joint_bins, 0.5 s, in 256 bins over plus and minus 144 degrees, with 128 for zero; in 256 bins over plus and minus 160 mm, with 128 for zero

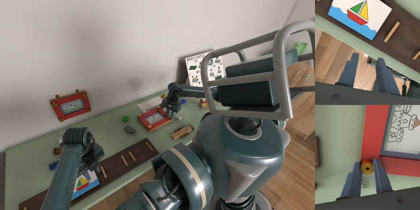R joints 66 32 -70 101 -109 99 133, 452 -115 40, 1 1 -100, 93 36 2, 21. L joints 115 97 -106 127 -86 100 -131, 298 404 132, -1 0 -100, 31 -95 -1, 31. Torso joints 270. Base. Camera -73 397 726, 61 -47 -64, -58 -81 5

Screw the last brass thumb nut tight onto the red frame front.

128 128 128 128 129 128 128 71 128 128 128 128 128 128 128 71 128 128 128 128
